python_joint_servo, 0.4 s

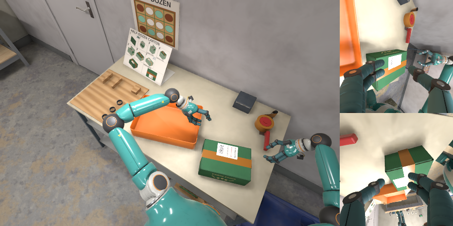R joints 115 49 -79 56 133 -89 -160, 592 -80 188, -25 51 -82, -96 -26 12, 49, tips 0 -34 146, 12 33 147, -12 32 147. L joints 89 106 -56 108 -40 56 -47, 502 271 256, 32 -67 -67, 28 -61 74, 50, tips 0 34 145, 12 -34 147, -12 -33 147. Torso joints 405. Base. Camera -27 65 1117, 43 36 -83, 63 -77 -1
right.servo_j([2.013, 0.860, -1.371, 0.986, 2.315, -1.548, -2.788])
right.gripper.move(0.049)
right.move_thumb(0.000, -0.034, 0.146)
right.move_index(0.012, 0.033, 0.147)
right.move_middle(-0.012, 0.032, 0.147)
left.servo_j([1.548, 1.853, -0.970, 1.881, -0.700, 0.978, -0.822])
left.gripper.move(0.050)
left.move_thumb(0.000, 0.034, 0.145)
left.move_index(0.012, -0.034, 0.147)
left.move_middle(-0.012, -0.033, 0.147)
torso.move(0.405)
base.move(0.000, 0.000, 0.000)

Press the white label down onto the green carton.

finish()
